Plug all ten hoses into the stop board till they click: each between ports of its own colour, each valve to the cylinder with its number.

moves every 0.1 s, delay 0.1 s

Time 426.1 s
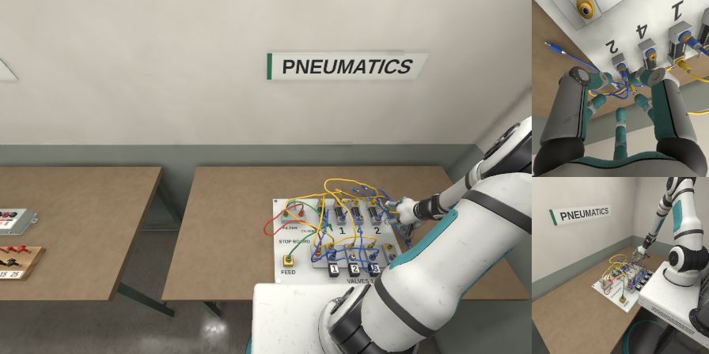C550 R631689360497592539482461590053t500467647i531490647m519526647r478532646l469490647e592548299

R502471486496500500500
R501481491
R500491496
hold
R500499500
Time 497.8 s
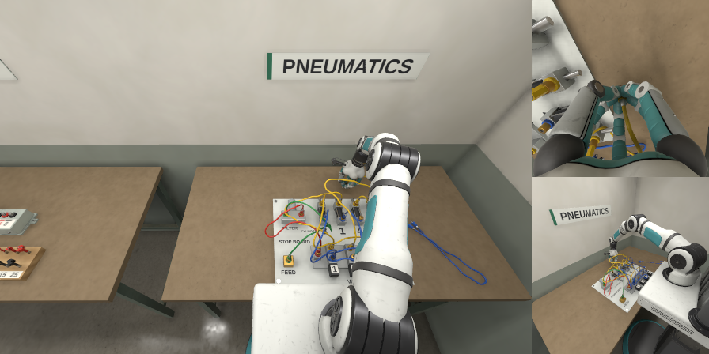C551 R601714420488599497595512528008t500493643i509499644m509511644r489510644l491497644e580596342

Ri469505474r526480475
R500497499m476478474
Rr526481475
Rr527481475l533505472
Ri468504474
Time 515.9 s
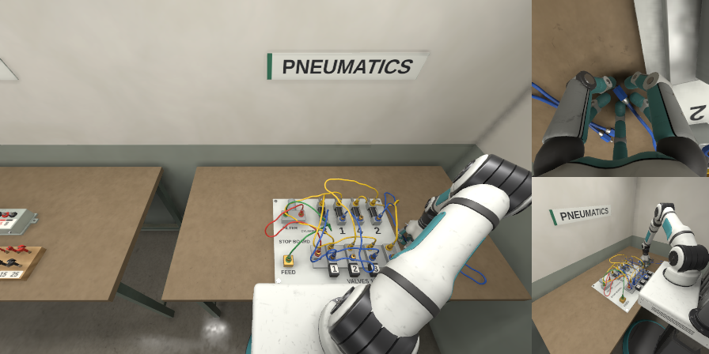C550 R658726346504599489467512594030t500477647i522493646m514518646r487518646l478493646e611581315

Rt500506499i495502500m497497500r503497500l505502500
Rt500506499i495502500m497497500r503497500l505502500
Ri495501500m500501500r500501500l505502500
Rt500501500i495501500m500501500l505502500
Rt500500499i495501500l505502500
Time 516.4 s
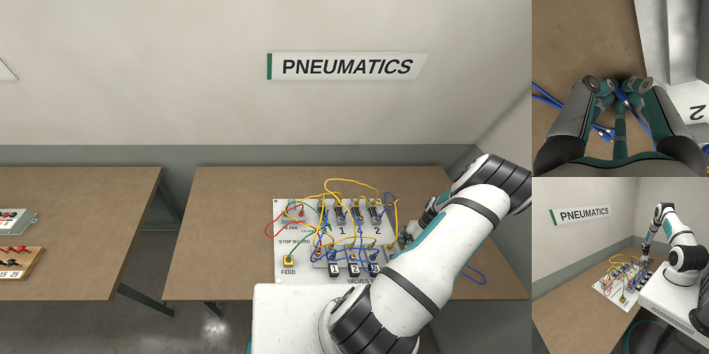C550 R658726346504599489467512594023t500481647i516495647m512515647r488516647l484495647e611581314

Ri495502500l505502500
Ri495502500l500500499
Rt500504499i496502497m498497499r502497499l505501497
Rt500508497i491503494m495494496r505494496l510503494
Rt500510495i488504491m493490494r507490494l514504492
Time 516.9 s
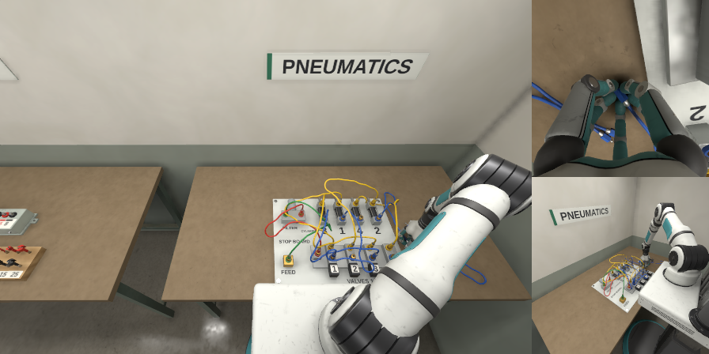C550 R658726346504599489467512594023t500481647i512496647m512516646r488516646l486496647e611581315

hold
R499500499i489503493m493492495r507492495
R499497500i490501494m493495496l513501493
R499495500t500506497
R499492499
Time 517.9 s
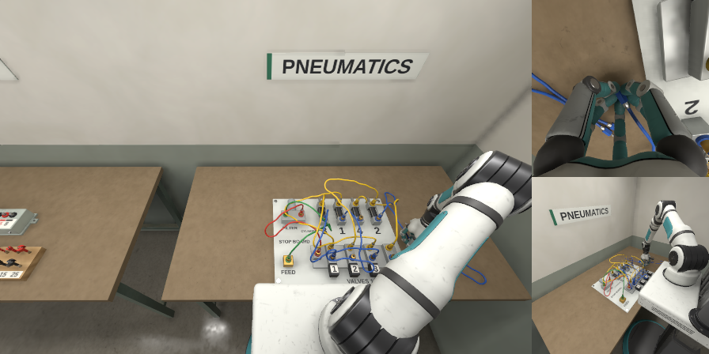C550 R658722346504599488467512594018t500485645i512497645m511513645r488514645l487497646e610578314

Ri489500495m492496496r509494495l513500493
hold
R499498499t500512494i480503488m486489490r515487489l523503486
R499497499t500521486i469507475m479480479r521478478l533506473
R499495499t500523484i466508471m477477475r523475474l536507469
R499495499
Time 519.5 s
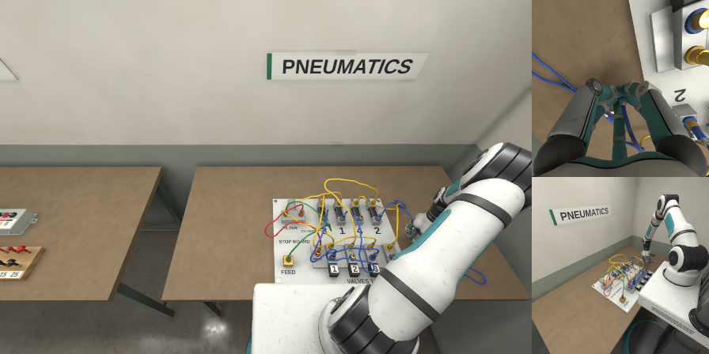C550 R658712346504599488467512594008t500492641i509497644m509510643r490510643l491497644e607571311

Ri469505475
hold
hold
Ri469505474r525482476
hold
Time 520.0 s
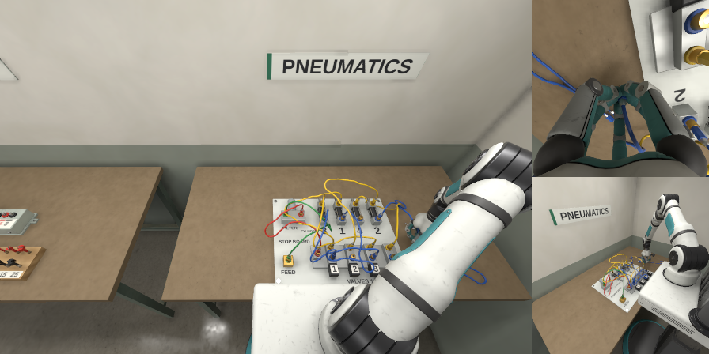C550 R658712346504599488467512594008t500492641i509497644m510510643r490510643l491497644e607570311

Rr526482476
hold
Ri469504474
Rm477481477
Ri469504475r525482476l532505472
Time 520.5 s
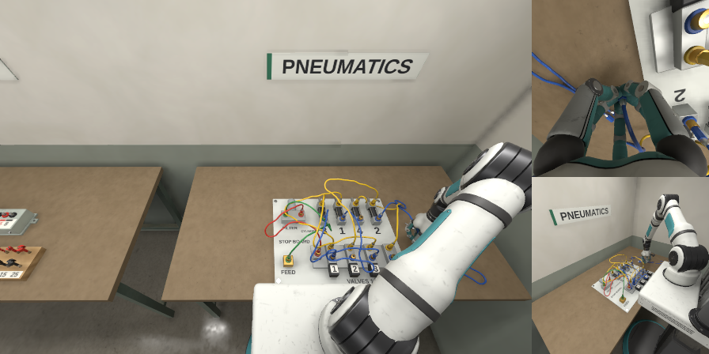C550 R658712346504599488467512594008t500492641i509497644m510510643r491511643l491497644e607570311

hold
Rl532505473
Ri468505474
Rm476481477r525482476l532504473
hold
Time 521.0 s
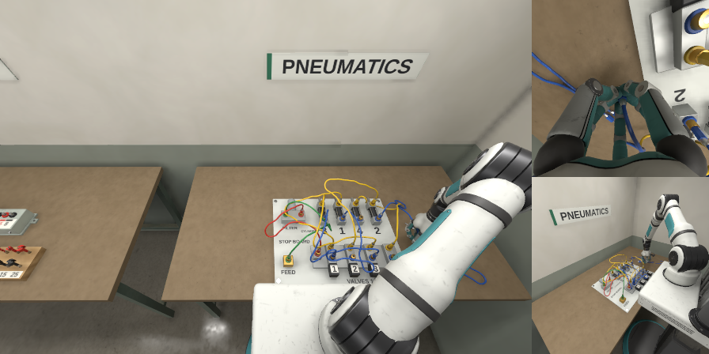C550 R658712346504599488467512594008t500492641i509496645m510510643r491511643l491497644e607570311

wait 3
Rr526482476l533504473
Rt500515489
Rl533503473
Rr525482476
hold
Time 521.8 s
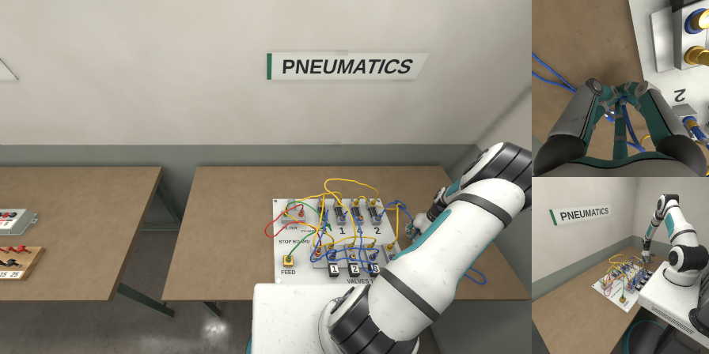C550 R658712346504599488467512594008t500492641i509496645m510510643r492511643l491497644e607570311

R499499499i468505473m475482477l533503472
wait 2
Rl533502472
hold
Ri468506473
hold
R499498499t500514490i471505477m476484479r524483479l531501475
R499492499t500511493i475503482m478487483r522487483l528500479
R499484499t500509495i477502485m479489486r520489486l523508483
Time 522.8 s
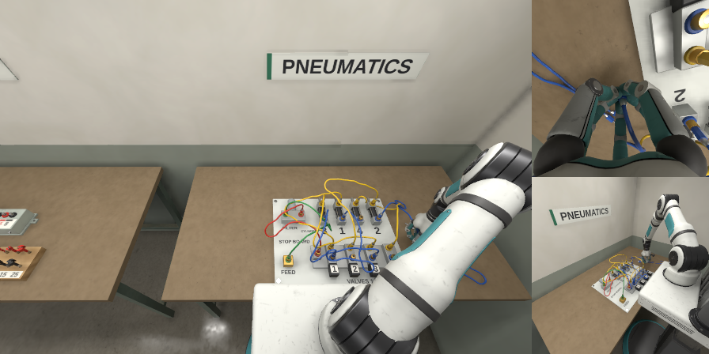C550 R658712346504599488467512594008t500492641i509496645m510510643r492511643l491496644e607570311

R498472498t500507496i479501487m480491488r520491487l521507484
R497462497t500506496i481500488m481493489r519493488l520506485
R497457497t500505497i481507486m481493489r517492489l520502487
R496457497i482507486m481494489r516492489l519501487
R490458496t500504498i482505488m481494490r516493490
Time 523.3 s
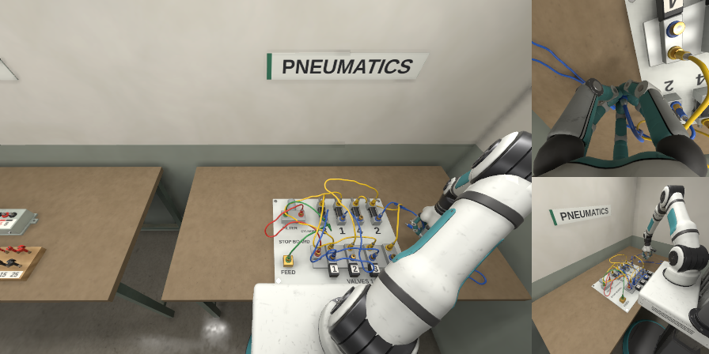C550 R657696345504599489467512594009t500493641i510496645m511511644r492513644l491498644e602560306

R481462494500499500500i483504488m481494490l519501488
R472471493501496501500t500503498i483504489m482494490r516493490
R464480491502492503500r516493491l518500488
R459489490503486505500m482495491
R458495489503481507500t500503499i484502490m483494491l516504490
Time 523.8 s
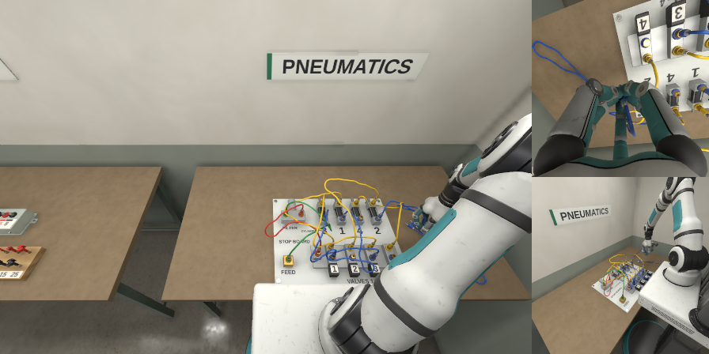C550 R645678342503599490461510592010t500493641i510497645m510513644r491513644l491498645e590546298

R458498489504478507500i483505489m490487491r509487491
R458499490506476507500
R458499489507475508500l517504489
R458498489507474507500t500504498r510488491
R458498490508475506500
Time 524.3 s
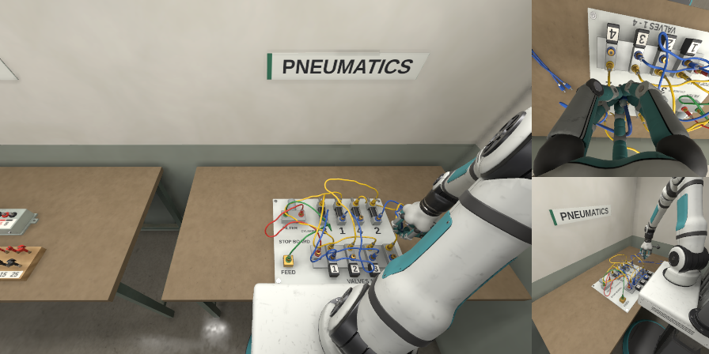C550 R622677337493600498426496567010t500493641i510497645m510512644r490512644l490498645e580538291

R458498490508476506500
R458500489508478505500
R459504489507481504500
R464515490505487503500
R471526492503493502500
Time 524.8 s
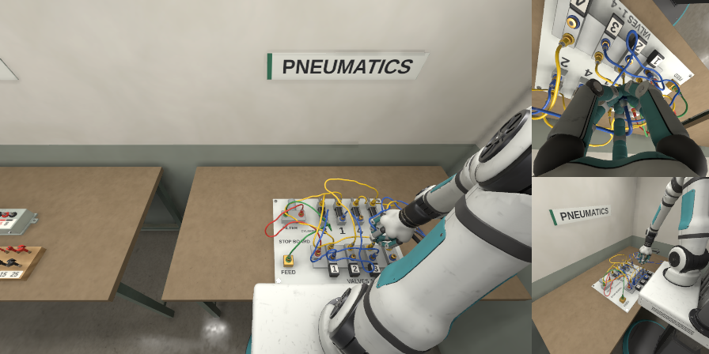C550 R598678332482598507406481529009t500493641i510497645m510512644r490511645l490498645e571533285

R483533494
R493536496
R499533497
R501527498
R502519499
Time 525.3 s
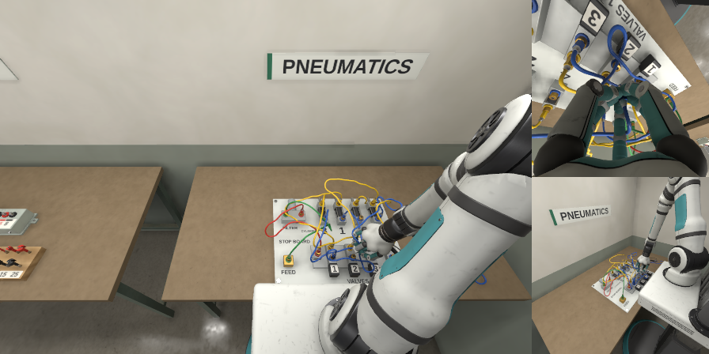C550 R590695329480598508405479523009t500493641i510497645m510512644r490511645l490498645e579539296

R501511499
R500505499
hold
hold
hold
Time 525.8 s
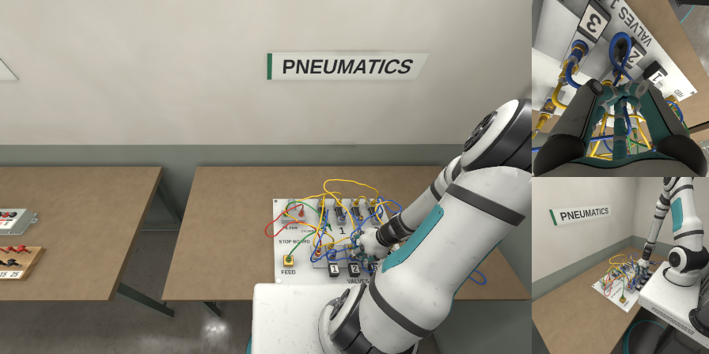C550 R590702329480598508405479523009t500493641i510497645m510512644r490511645l490498645e583543301

hold
hold
hold
hold
hold
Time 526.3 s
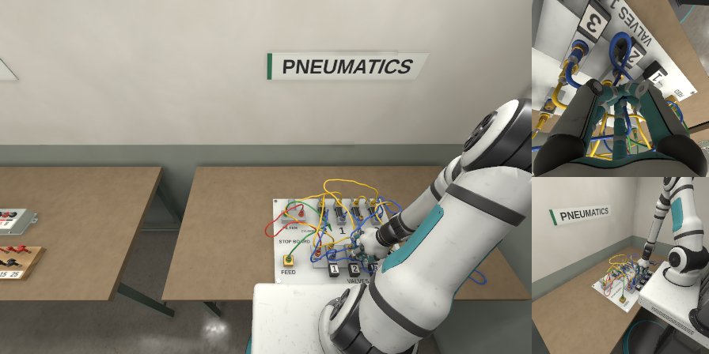C550 R590702329480598508405479523009t500493641i510497645m510512644r490511645l490498645e583543300

R501503498500499503500t500507496i479506485m487485488r513485488l521506486
R503507498501499505500t500513491i471509476m482478480r518478480l529508477
R503508498501500504500t500514490i470509474m482477478r519478478l530509475
R501507498i469509474m481477478r519478478
R500507499
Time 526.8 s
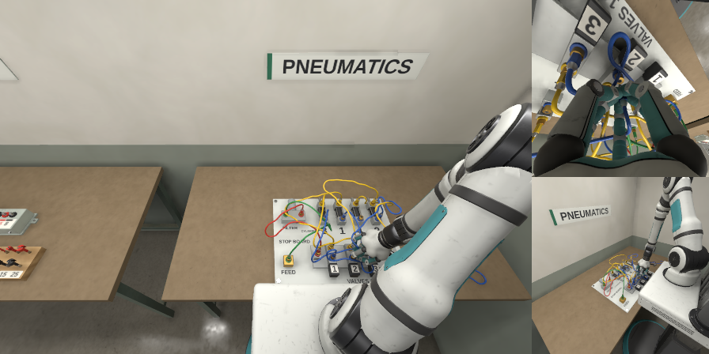C550 R591704329475596509406473522008t500494641i509498645m510511644r490511644l491498645e587546302

R499506499
R499505499
R499505499
R499504499
R499504499
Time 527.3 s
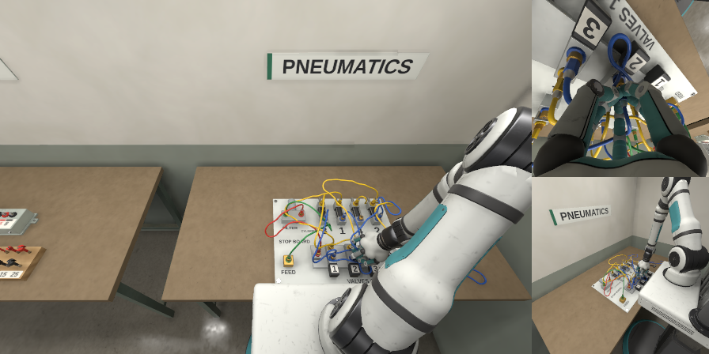C550 R591707329475596509406473522008t500494641i509498645m510511644r490511644l491498645e589549304

R500504499
hold
hold
R499507499t500517487i465510468m479473472r521473472l535509468
R499511499t500524479i458513452m474466458r526467458l542512453
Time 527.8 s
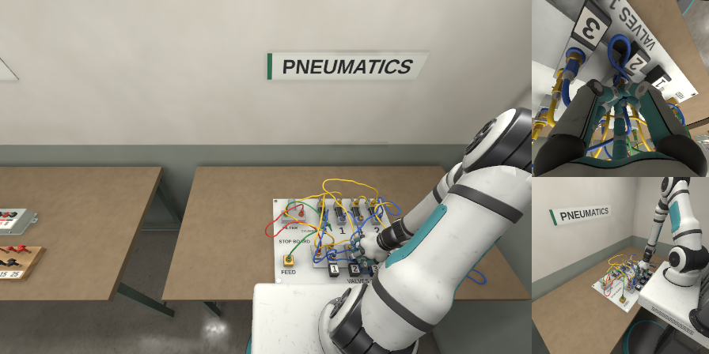C550 R591708329474596509406473522008t500494641i509498645m510511644r490511644l491498645e590550305

R499511499t500525477i457513449m473466455r527466455l543512450
R499512499
R498514500
R498513500
R498514500
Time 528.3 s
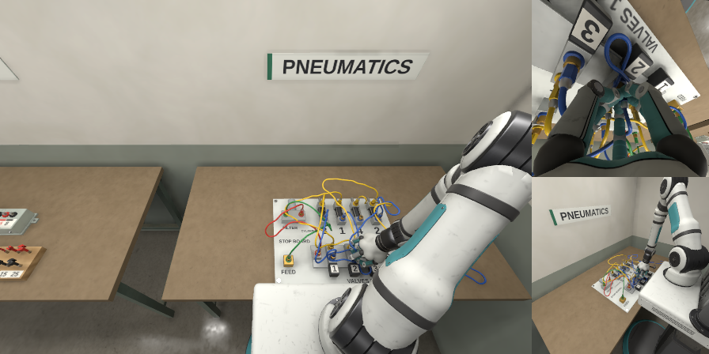C550 R591711330474596510406473522007t500496639i509499644m510511644r490511644l491499644e591551306

R498515500
hold
R497514500
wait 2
R498507500
R499501499
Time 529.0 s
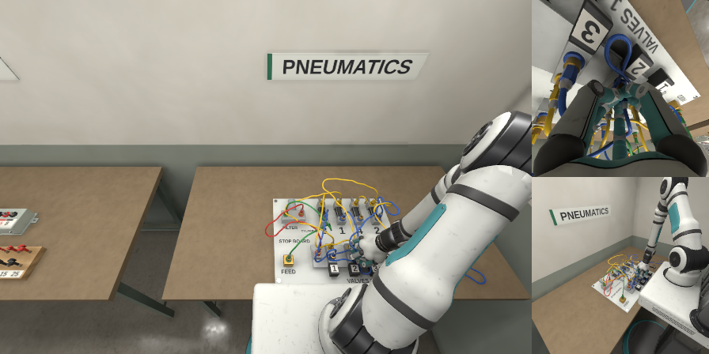C550 R591711330474596510406473522006t500496639i509500644m510511644r490511644l491500644e592552307

R499499499
R500497499
hold
hold
hold
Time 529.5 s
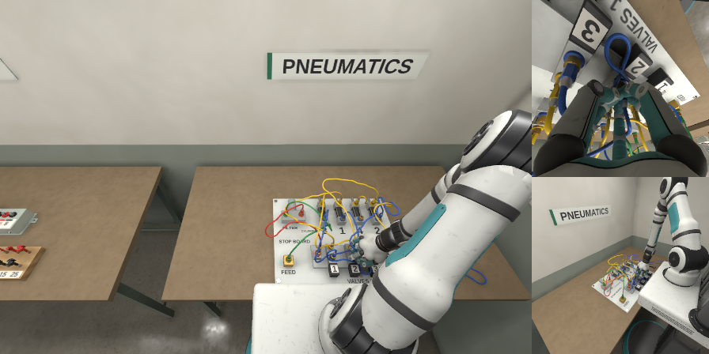C550 R591710329475596509406473522007t500496639i509499644m510510644r490510644l491499644e591551305

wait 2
R500498499t500521482i460511457m474468461r526468461l540510457
R499499499t500509494i475506479m482479481r518479481l525506479
Rt500489504i501498498m497499498r503499498l498498498
Rt500481506i513494502m503508502r497508502l487494502
Rt500482506i515494502m504510502r496510502l485494502
Rt500488505i511496503m504510503r497511503l485494504
Ri505498501m502505501r497509502l487494503
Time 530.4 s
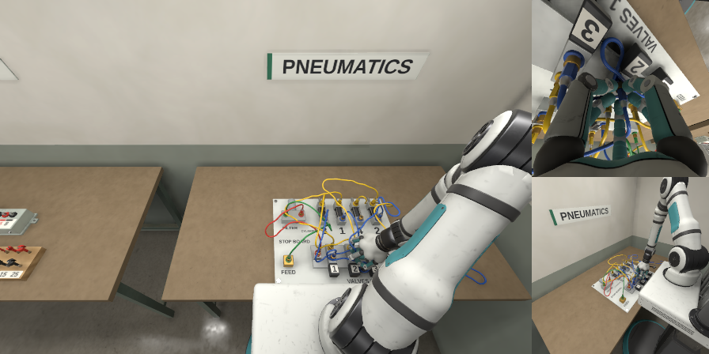C550 R591710329474596509406473522027t500478646i520494646m513518646r487516646l482495645e591551306

R500499500t500498501i502499501m501502501r497509502l488494503
R502492499t500495500i505499500m503503500r495511501l487493502
R505484498t500492500i508498500m505505500r492514500l484493501
R509473497t500492500m504505500r492514500l486494500
R512464497499501500500t500495500i505498500r492514500
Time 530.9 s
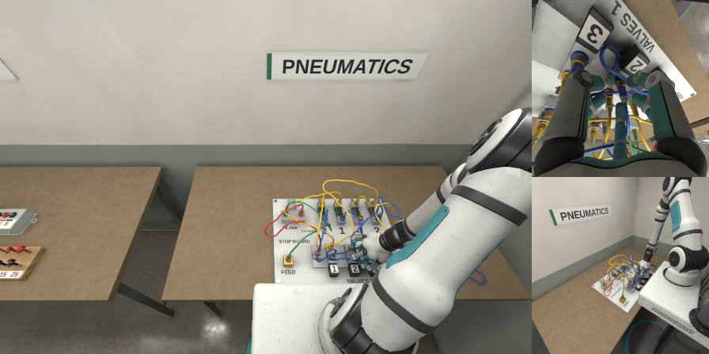C550 R593705328474596509406473522042t500471647i527491647m517523647r483523646l467489647e589548303

R515461497497508500500
R516463498494516499500r496508501l504502500
R514466501492521499500r500501501l508504500
R512469505491523499500r503494501l509504500
R512472507491525499500r504492500
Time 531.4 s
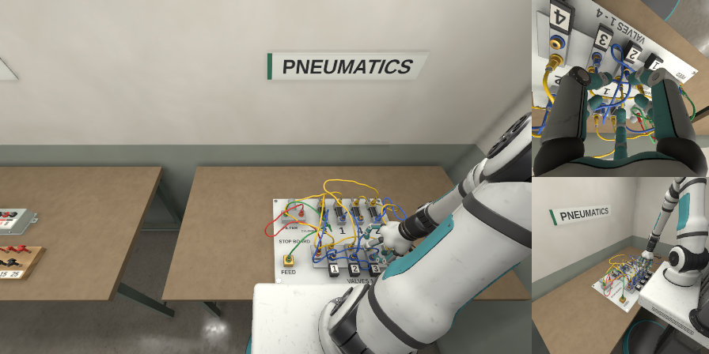C550 R601686328478597506415478548055t500467647i531490647m519526647r477535647l465488647e580537290

R514473507491525499500
R516473506492524499500
R518473506493523498500r501498500
R515478504495517498500
R510484502497510499500
